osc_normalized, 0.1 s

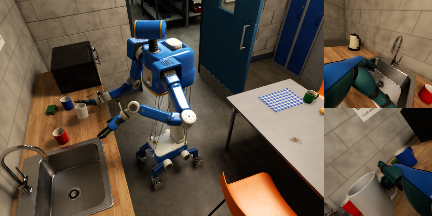R 659 -97 1008, 77 64 -10, 64 -77 -1, 0, tips 54 100 77, 23 47 58, 5 50 66. L 566 321 1134, 60 -54 -59, -67 -74 0, 96, tips 15 12 123, 21 -106 124, 4 -106 125. Base. Camera 628 1288 2034, -32 -69 -65, -88 47 -7

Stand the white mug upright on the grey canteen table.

[-0.003, -0.021, 0.141, 0.017, -0.019, 0.014, 1.00, 0.000, 0.000, 0.000, -0.005, -0.004, -0.008, 0.000, 0.002, -0.008, 0.000, 0.000, 0.000, 0.000, 0.000, 0.000, -1.00, 0.000, 0.000, 0.000, 0.000, 0.000, 0.000, 0.000, 0.000, 0.000, 0.000, 0.000, 0.000]
